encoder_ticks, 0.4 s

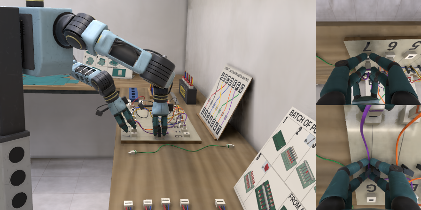R joints 43 59 -67 102 63 -77 -3, 430 -282 36, 0 0 -100, 71 70 0, 1, tips 18 -7 130, 19 10 130, -19 9 130, -19 -8 130. L joints 55 -5 -100 90 26 -72 -30, 349 -187 58, 41 -31 -86, 70 71 7, 3, tips 18 10 131, 19 -10 131, -19 -13 132, -19 13 132. Torso joints 760. Base. Camera -711 -1202 509, 75 62 -24, 64 -77 3
2538,2715,1286,3206,2770,1174,2010,1,18,-7,130,19,10,130,-19,9,130,-19,-8,130,2670,1989,915,3073,2347,1227,1705,3,18,10,131,19,-10,131,-19,-13,132,-19,13,132,760,0,0,2048

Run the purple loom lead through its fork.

2542,2719,1289,3212,2775,1166,2011,0,18,-3,129,19,2,127,-19,1,127,-19,-1,127,2668,1988,913,3068,2345,1232,1705,3,18,10,131,19,-10,131,-19,24,107,-19,-24,107,760,0,0,2048
